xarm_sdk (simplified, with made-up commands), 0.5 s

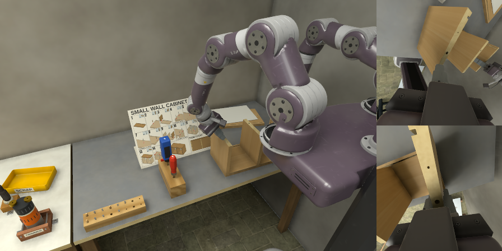R 433 -199 949, -1 0 -100, -15 -99 0, 22. L 425 165 1021, -2 -55 -84, 22 -82 53, 0. Base. Camera -297 594 1659, 77 -29 -57, -36 -93 -2
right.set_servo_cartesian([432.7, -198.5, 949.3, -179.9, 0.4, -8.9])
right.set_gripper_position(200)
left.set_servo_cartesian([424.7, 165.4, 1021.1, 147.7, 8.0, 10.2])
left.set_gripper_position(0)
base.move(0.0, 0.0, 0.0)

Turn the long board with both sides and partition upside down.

right.set_servo_cartesian([431.5, -200.9, 940.9, -179.9, 0.5, -1.0])
right.set_gripper_position(0)
left.set_servo_cartesian([424.3, 165.7, 1021.3, 147.7, 8.0, 10.2])
